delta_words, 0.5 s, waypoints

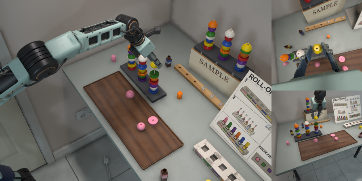R 79 880 953, 42 87 27, 55 0 -84, 41. Camera 1091, 0 75 66, 100 1 0

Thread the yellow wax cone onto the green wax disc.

R down 26 near 1 tipaway 0 close 4
